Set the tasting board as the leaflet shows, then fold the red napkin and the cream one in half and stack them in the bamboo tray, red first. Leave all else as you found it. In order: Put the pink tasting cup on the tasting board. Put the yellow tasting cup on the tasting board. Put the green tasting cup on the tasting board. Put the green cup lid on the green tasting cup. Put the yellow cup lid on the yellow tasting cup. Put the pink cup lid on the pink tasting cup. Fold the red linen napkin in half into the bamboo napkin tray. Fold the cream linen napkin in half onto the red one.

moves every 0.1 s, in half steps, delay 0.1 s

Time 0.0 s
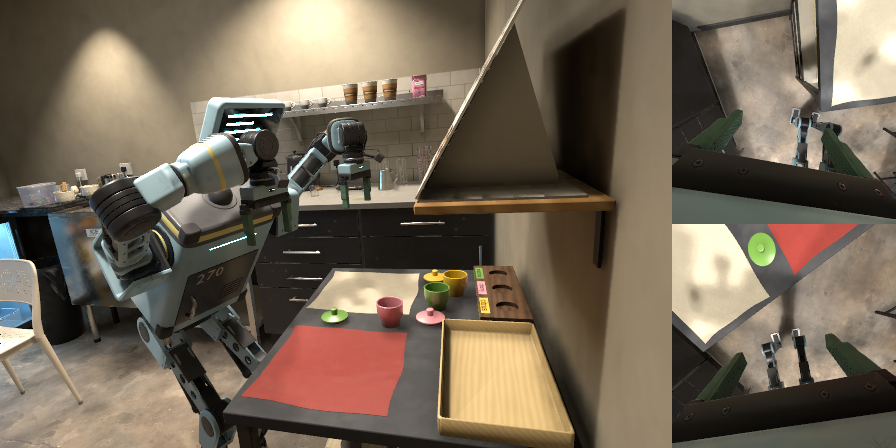C514 R455564486500600500439500420110e397530438 L512563567501600500439500421110e490521640

hold
R500496500 L500496500
R498488501e512508497 L500488500e494484500
R498478501e517510495 L498476501e489468500
R500468500e516498498 L498466501e489458500
R500458500e514488503 L500458500e489452500
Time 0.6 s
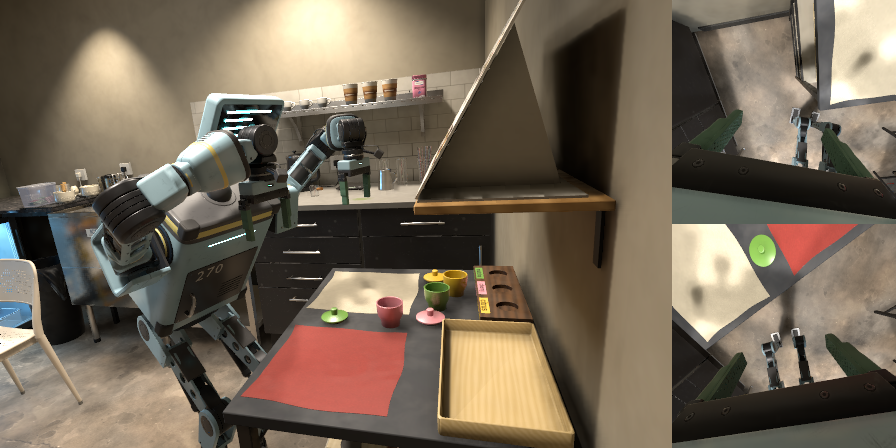C514 R455559486501600500439501420110e400531438 L512558568501600500438500421110e489515640

R500450500e513480505 L500450500499500498500e488448498
R500446500e512474508 L500446500e487448499
R498450501e509472507 L500450500e490452497
R500456500497500499500e507472506 L500456500e493454499
R500460500e504470505 L500460500e493454499
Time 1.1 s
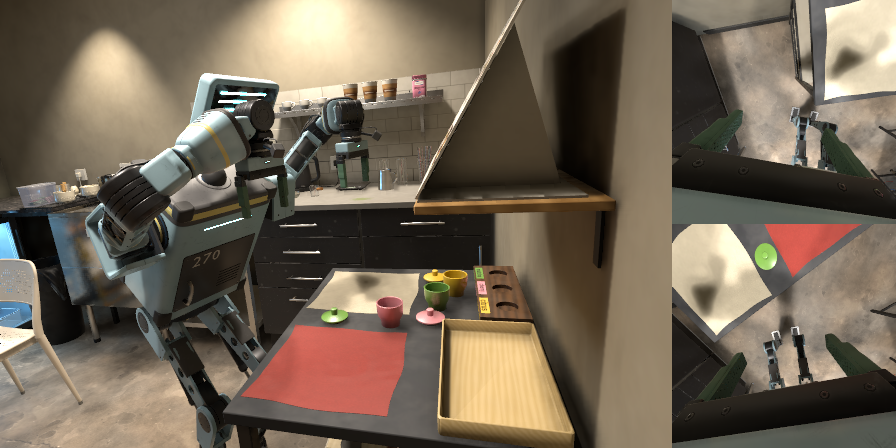C514 R455546486501600500439500421110e403524439 L512545568502600499438501421110e486502640

R501458502e502468506 L500458500e493454499
R500458500e502468504 L500458500e493456499
R500458500e502468504 L500458500e493456499
R500460500e500466504 L500460500e494456500
R500458500e495460504 L500458500e494454500
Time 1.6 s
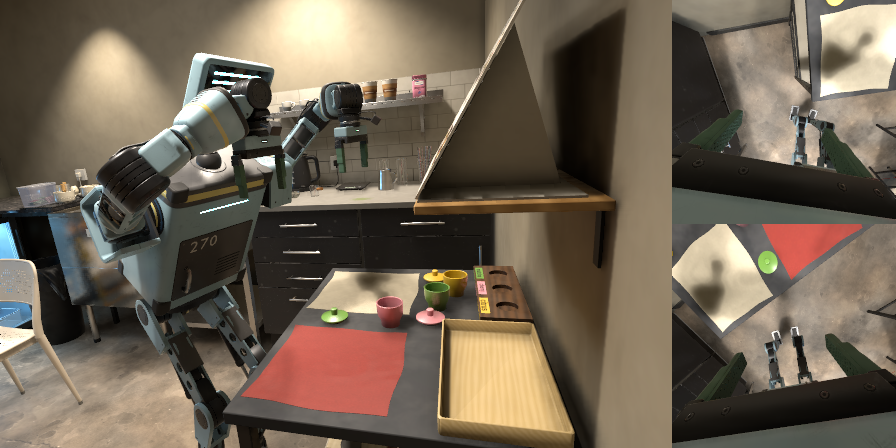C514 R455534486501600499439500421110e403515441 L511533568502600499438501421110e484489639

R498456501e493458505 L500456500e492452501
R498456501e494458507 L500456500e491452499
R500460500e494460507 L500460500e492454501
R500458500e494458507 L501458502e492452501
R500458500e494458507 L501458502e492450501
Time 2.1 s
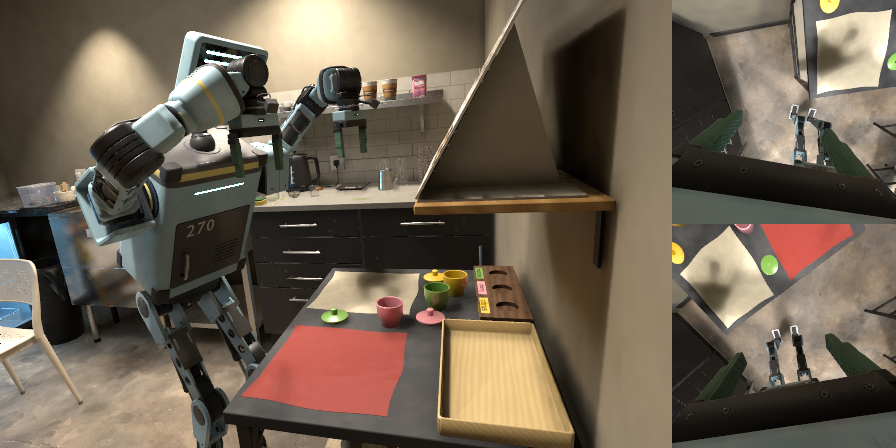C514 R455523486501600499439500421110e401503443 L511522568502600499438501421110e482477639

R500456500e492458508 L498458501e491450499
R500460500e492462508 L499462498e491452499
R500466500e492466508 L501466497e493454499
R502476499e492470506 L502474499e495454498
R503486497501500502500e492478506 L502486499e497464497
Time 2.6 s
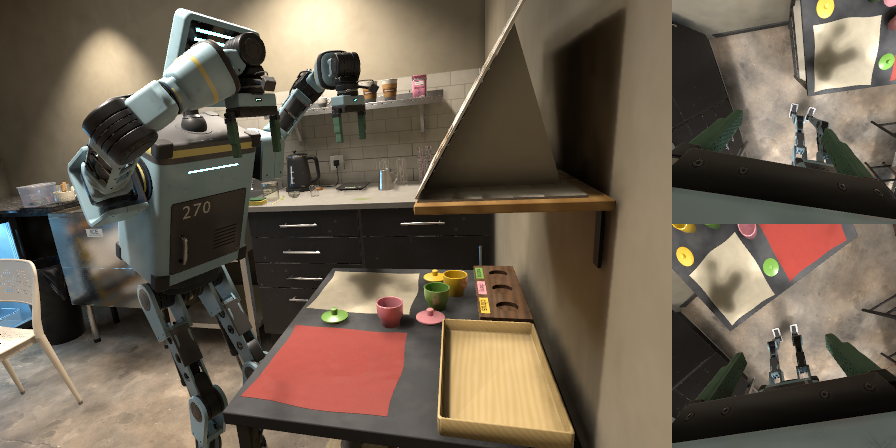C514 R455513486501600499439500421110e399493445 L511512568501600500438501421110e480464638

R503500497 L504498498501500502500
L502504499
L502500499
hold
R499496503
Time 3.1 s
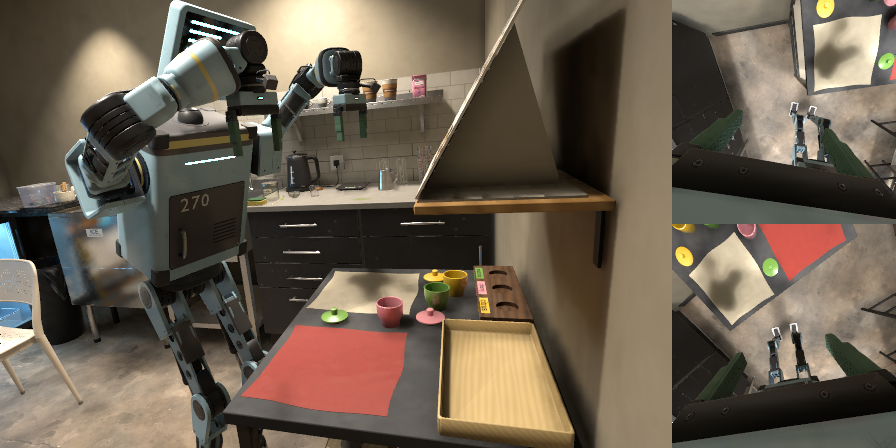C514 R455513485500600500439500421110e399492445 L512512567500600500438500421110e480462637

hold
B503498502
B508494506
R501498497502500499500 B514488511
B520483516
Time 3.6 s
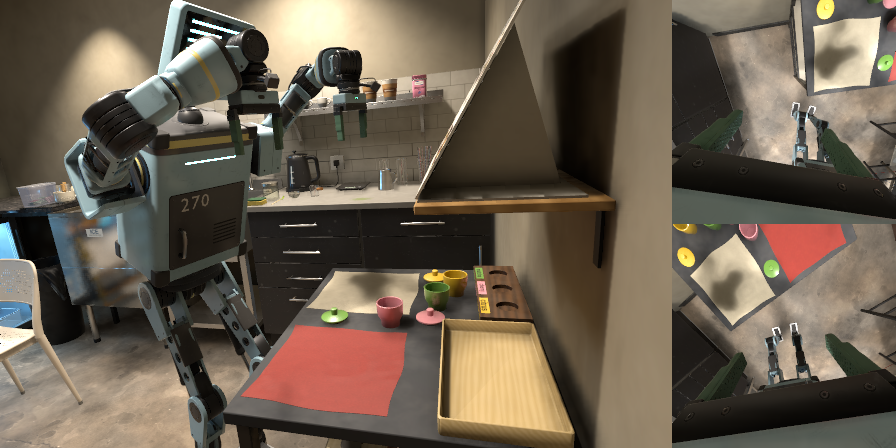C514 R457513484500600500441500419110e402492442 L513512567501600500440500420110e480462635

B526479520
B531475524
B535472528
B539469531
B542467533
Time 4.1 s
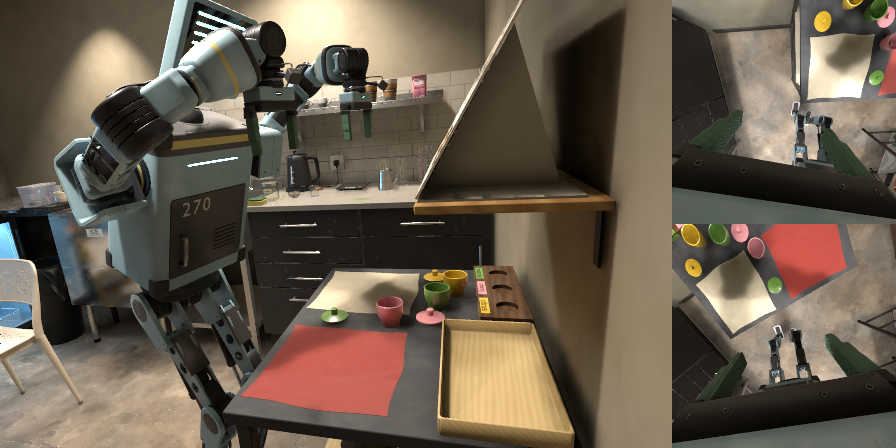C514 R470513470501600500449501414110e419492423 L518512557501600500448500415110e478462623

B544465534
B545464535
B545464535
R500500500 B545465535
B544466534
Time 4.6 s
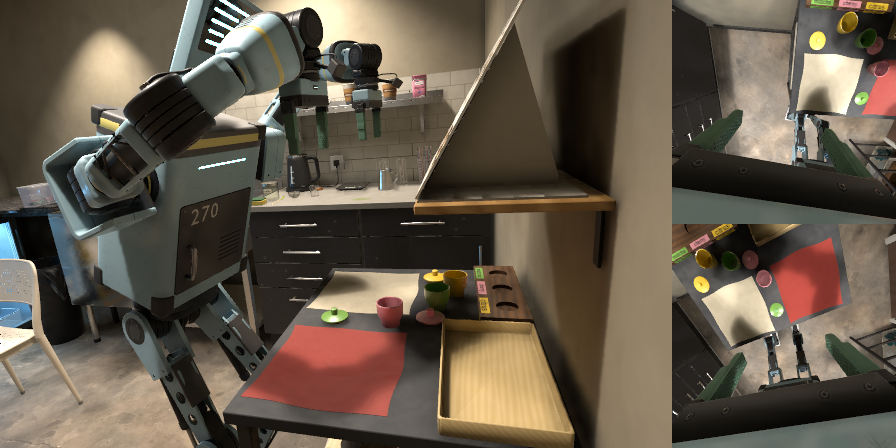C514 R490513452500600501460501408110e445492399 L526512545501600500459500409110e478462605

B541468532
B538470530
B534473527
B530476524
B524480519
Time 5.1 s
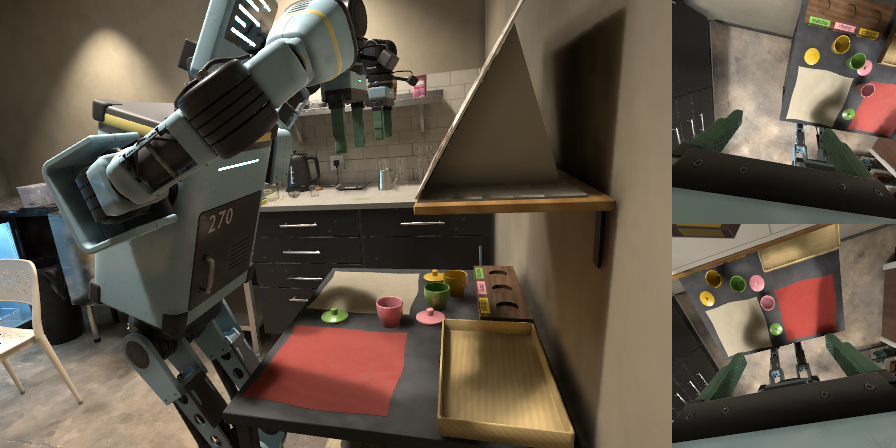C514 R509513440500600501470501405110e470492383 L534512536501600500469500405110e480462591

B519484515
B513489510
B507495506
hold
hold
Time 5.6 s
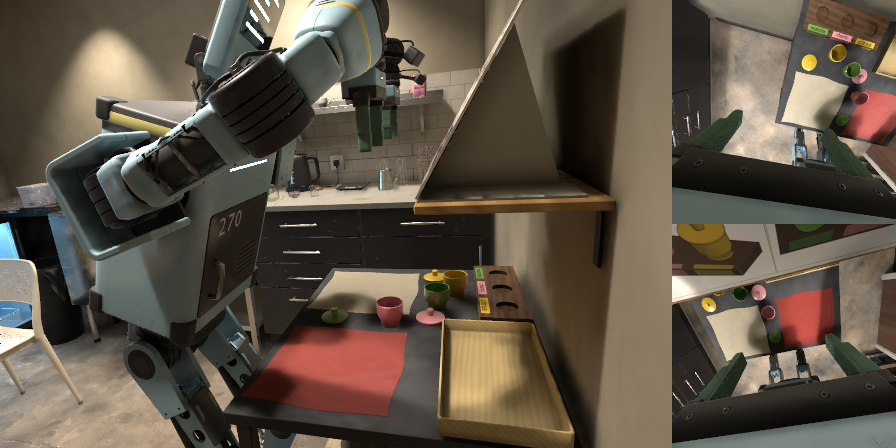C514 R515513437500600501474501404110e478492378 L537512534501600500473500404110e481462587

hold
hold
hold
hold
hold
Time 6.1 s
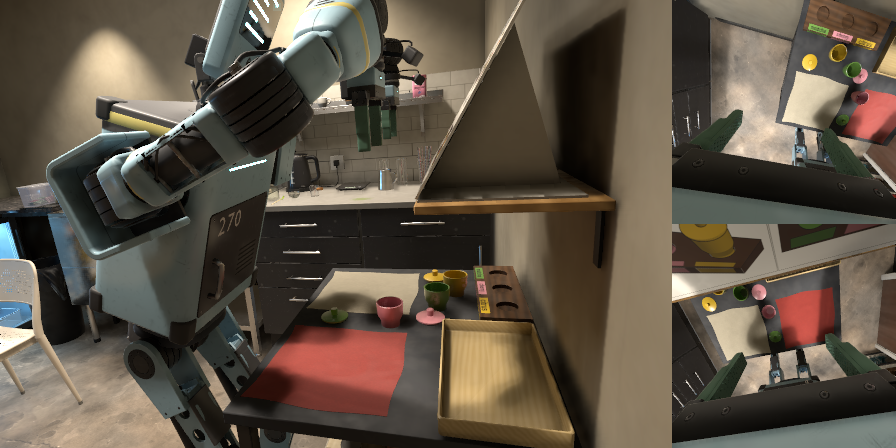C514 R515513437500600501474501404110e477492378 L536512534501600500472500404110e481462587

hold
hold
hold
E494508
E477531
E457559
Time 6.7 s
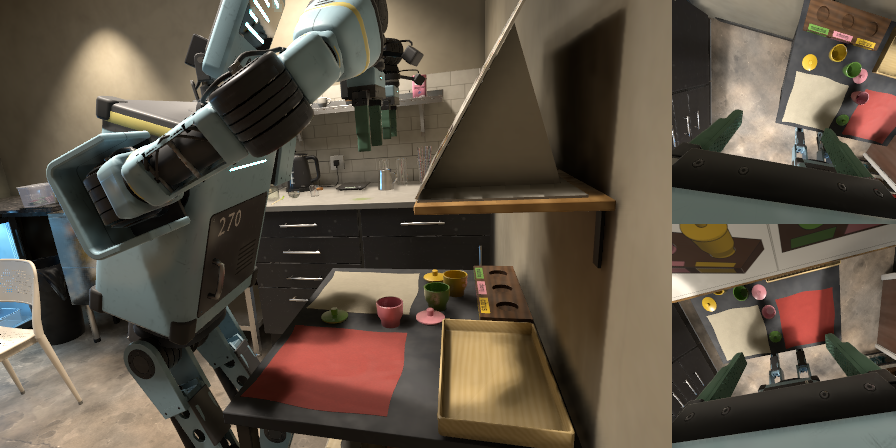C514 R514513437500600501474501404110e477492378 L536512534501600500472500404110e481462587

E444577
E446574
E463550
hold
hold
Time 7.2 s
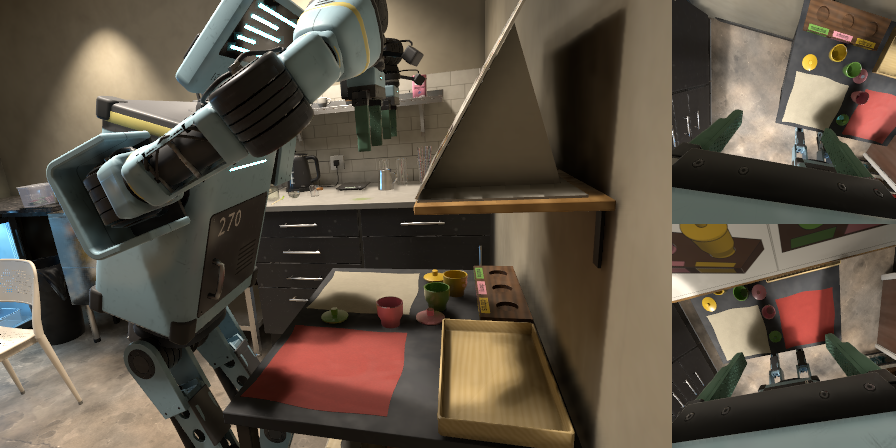C514 R514513437500600501474501404110e477492378 L536512534501600500472500404110e481462587

hold
hold
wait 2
L496522514499500498472
L490548530499502496500
L485570544496502495500
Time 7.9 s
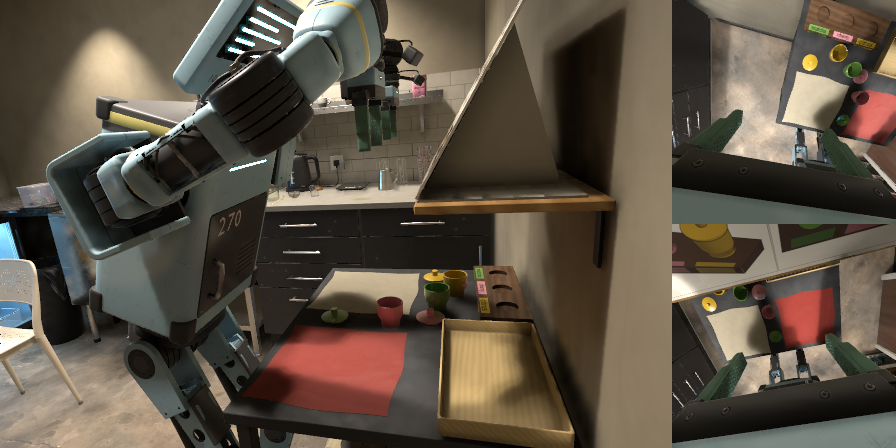C514 R514513437500600501474501404110e477492378 L536515536502600500472501404098e480465591

L484584552496502493500
L481590557496504493500
L481590557496504493500
L480590555498502492500
L482586553498502494500
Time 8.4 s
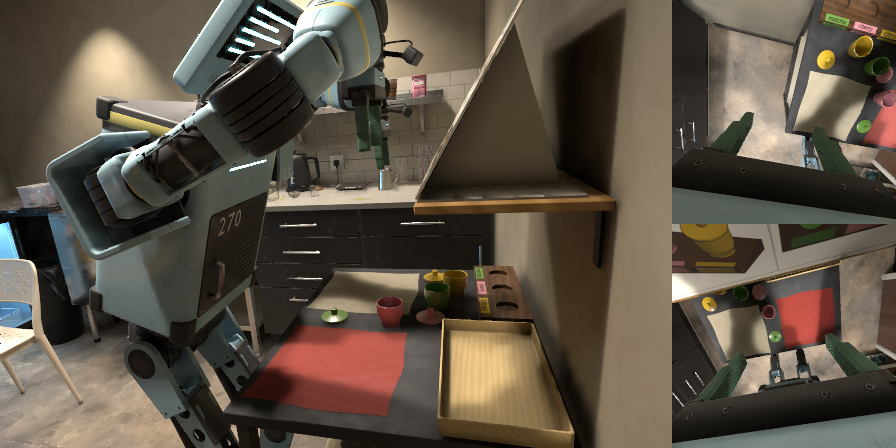C514 R514513437500600501474501404110e477492378 L531538550508600496470499405082e473486610

L487568541499502496500
L490548530499502496500e483582530
L492540525499502496500e476546519
L492538523e468498511
L490546530499502496500e456450500
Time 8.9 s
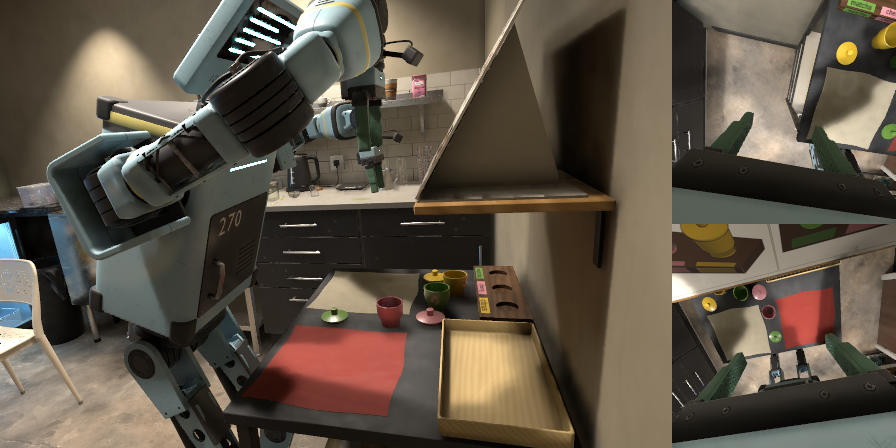C514 R515513437500600501474501404110e477492378 L529554560512599494468498405082e467502618

L485566542498502494500e447438496
L481584545498502492500
L484592532495502491500
L490586501495504489500
L500560448495504489500
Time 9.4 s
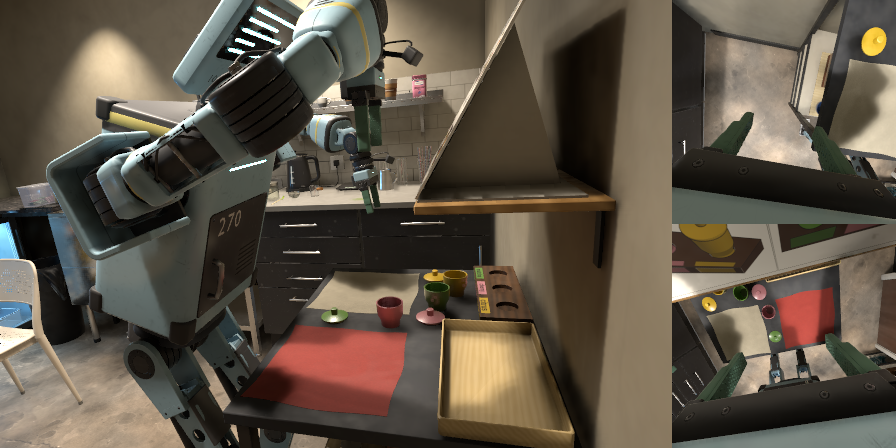C514 R514513437500600501474501404110e477492378 L525574568519598491465498406082e459494618

L507534409495504489500
L513514392495504491500
L515506392497504490500
L515502392497504490500e577668472
L517500389495504491500
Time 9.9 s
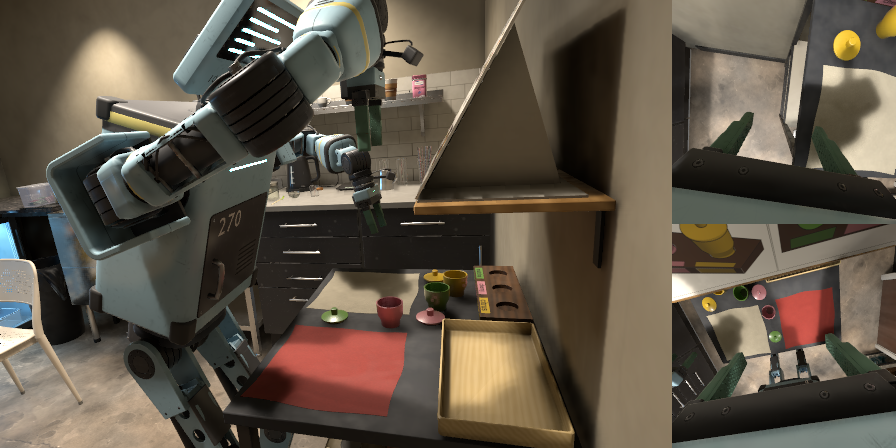C514 R514513437500600501474501404110e477492378 L528581544527595487462498408082e476527616

L516500387495504491500
L514504388495504491500
L512504389497504490500
L508504390497504490500
L502506389495504489500
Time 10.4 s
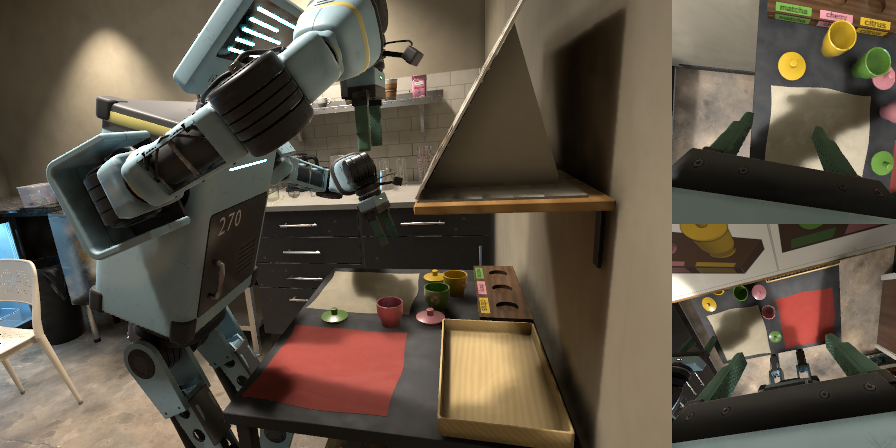C514 R514513437500600500474501404110e477492378 L532582514535592482458498409082e497557592

L496508391494504487500
L486510392494506487500e536540407
L478512394494506487500e528534409
L471514396492506486500
L465516398492506486500
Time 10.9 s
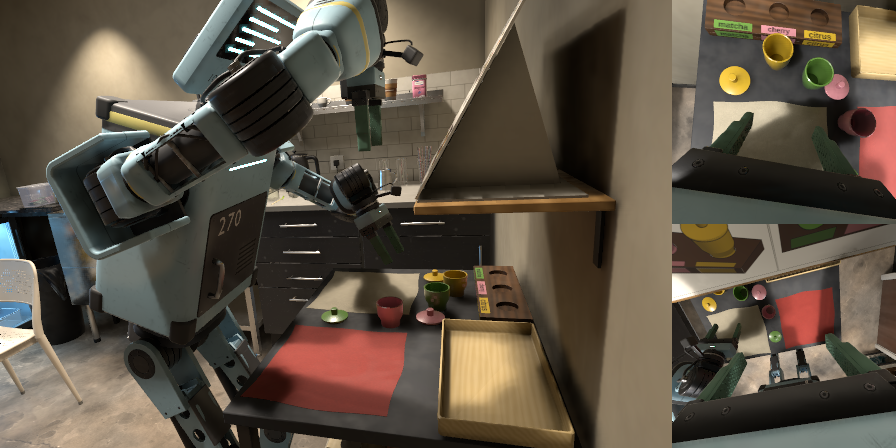C514 R514513437500600501474501404110e477492378 L529584485544586476454499411082e506569566

L460516401494506485500
L458516404494506485500
L462516415492506488500e498520428
L468512432493506490500
L480508452496504493500
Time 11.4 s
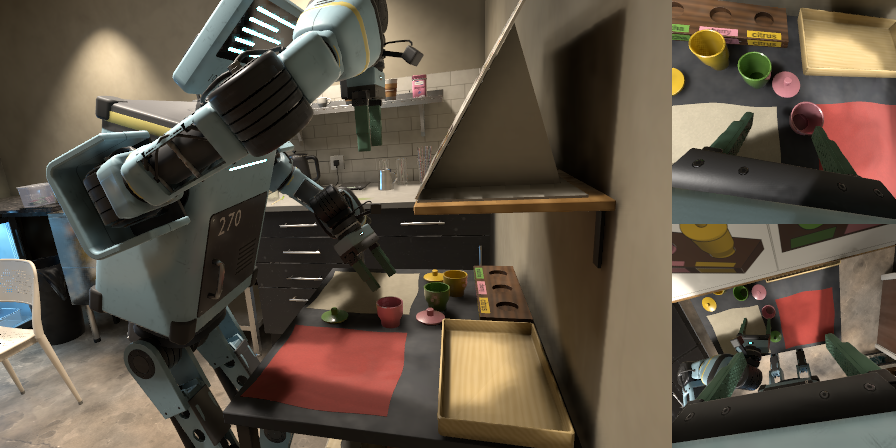C514 R514513437500600501474501404110e477492378 L519589460553579469450500414082e505576545

L487506468499502496500
L496506485
L501504496
hold
hold
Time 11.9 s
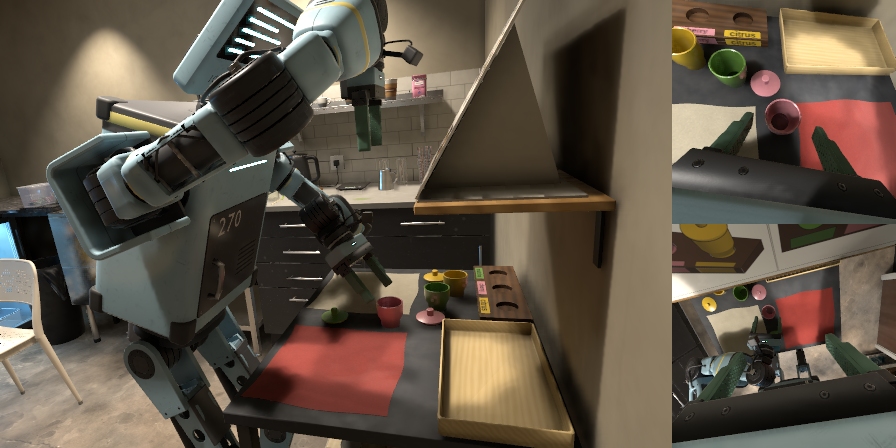C514 R514513437500600501474501404110e477492378 L517590454555577467448500414082e505577541

L500500500
hold
L505508496
L520522490
L531534485498500499500
L532538483
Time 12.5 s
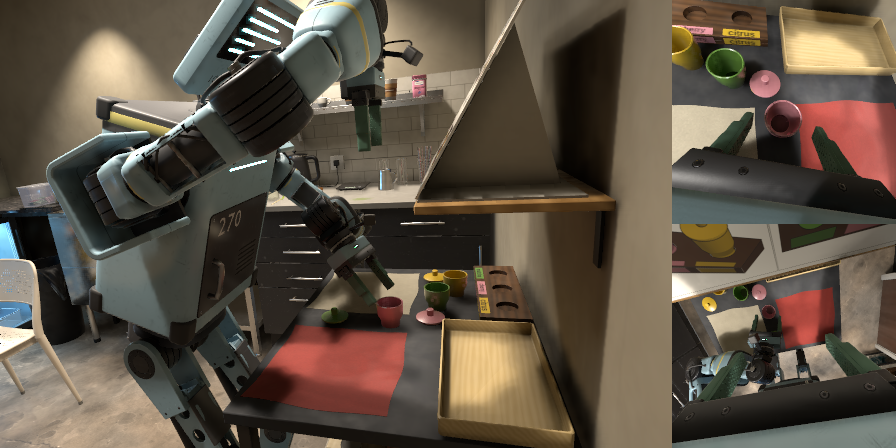C514 R514513437500600501474501404110e477492378 L520593452555577467448500414082e504578542

L527536484
L519530486
L514522492
hold
hold
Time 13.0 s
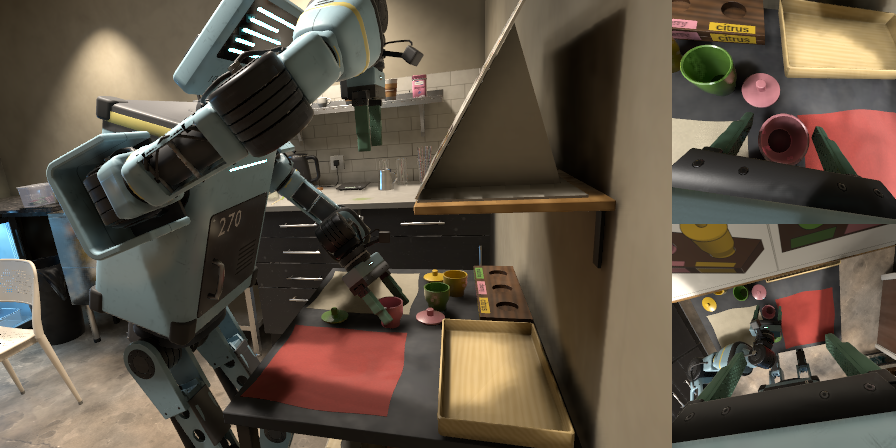C514 R514513437500600501474501404110e477492378 L526601449555576466448500414082e503579542

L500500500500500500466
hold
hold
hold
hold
